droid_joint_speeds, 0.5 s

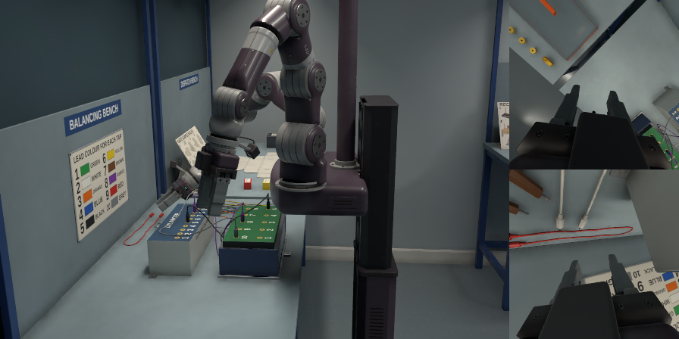R joints 30 51 60 40 -82 -44 -138, 590 -317 93, 73 37 -58, -41 91 7, 50. L joints 58 -4 16 126 13 29 -34, 247 443 339, 21 14 -97, 58 -82 1, 50. Torso joints 855. Base. Camera 9 1536 696, 12 -96 -24, -99 -12 -2

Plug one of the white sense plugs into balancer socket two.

[0.02, 0.30, -0.07, -0.20, 0.04, -0.06, -0.15, 0.46, 0.00, 0.00, 0.00, 0.00, 0.00, 0.00, 0.00, 0.47, 0.000, 0.000, 0.000, 0.000]
